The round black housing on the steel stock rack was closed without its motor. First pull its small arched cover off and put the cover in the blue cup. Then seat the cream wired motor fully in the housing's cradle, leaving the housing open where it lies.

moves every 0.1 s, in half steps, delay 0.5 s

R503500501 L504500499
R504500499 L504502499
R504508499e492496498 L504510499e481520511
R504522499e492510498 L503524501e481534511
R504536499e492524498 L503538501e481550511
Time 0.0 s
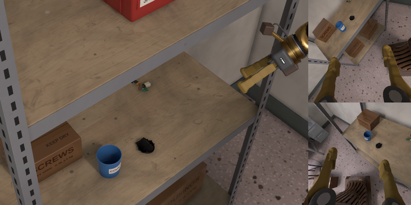C547 R563723471426566488525543587100e642725531 L542753376483568571598518506100e591703271

R504550499e492536498 L503550501e481558511
R504560499e493546500 L506562501e479564512
R504562499e493546500 L506564501e479564512
R504554499e492540498 L504556499e481562511
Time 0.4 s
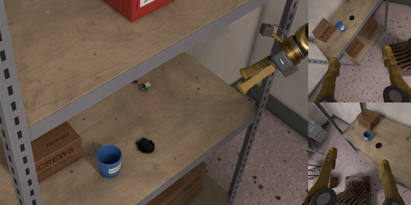C547 R563725471426566488525543587100e642727531 L542755376483568571598518506100e591704271

R504550499e492536498 L503550501e482560510
R504548499e492536498 L503550501e482562510
R503550501e492538498 L503552501e482564510
R503552501e492540498 L503552501e482564510
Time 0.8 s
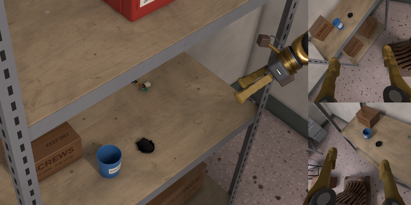C547 R563735471426566488525543587100e642737531 L542765376483568571598518506100e591713272

R504552499e492540498 L504552499e482564510
R504552499e492540498 L504552499e482562510
R504550499e492538498 L504552499e482560510
R504548499e492536498 L503550501e482558510
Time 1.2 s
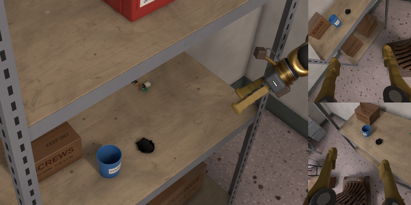C547 R563744470426566488525543587100e642746531 L542774376483568571598518506100e591722272

R504548499e492536498 L503550501e482558510
R503548501e492536498 L503548501e482558510
R503546501e492534498 L504546499e484558508
R503544501e492534498 L504546499e484558508
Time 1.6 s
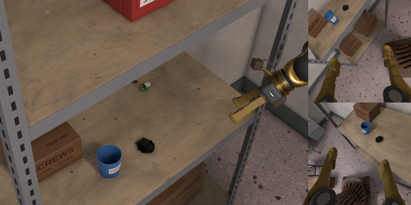C547 R563752470426566488525543587100e642753531 L542782376483568571598518506100e591729272

R504540499e492530498 L504542499e485556510
R504532499e491524497 L503532501e487552509
R504518499 L503518501
hold
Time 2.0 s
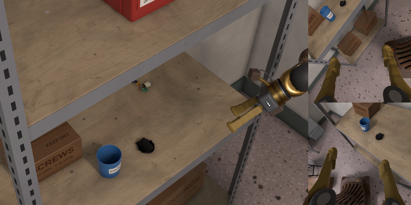C547 R563762471426566488525543587100e642763531 L542791376483568571598518506100e590740272

hold
hold
hold
R499502498
